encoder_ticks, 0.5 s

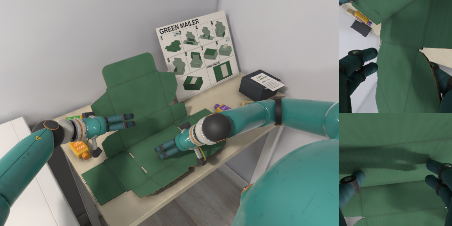R joints 71 41 -55 130 -157 102 173, 485 -60 22, 63 7 -77, -1 100 7, 86, tips 0 -52 145, 12 51 147, -12 51 147. L joints 90 63 -70 86 -31 38 47, 601 45 102, 14 -90 -40, 78 35 -52, 51, tips 0 35 145, 12 -33 147, -12 -33 146. Torso joints 386. Base. Camera 62 297 617, 60 -49 -64, -62 -78 2
2860,2509,1426,3523,260,3207,4011,86,0,-52,145,12,51,147,-12,51,147,3068,2762,1254,3021,1694,2482,2587,51,0,35,145,12,-33,147,-12,-33,146,386,0,0,2048

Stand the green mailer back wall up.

2846,2516,1426,3517,264,3180,4009,82,0,-49,146,12,51,146,-12,51,147,2958,2806,1328,3145,1656,2468,2375,48,0,32,145,12,-33,147,-12,-34,147,385,0,0,2048
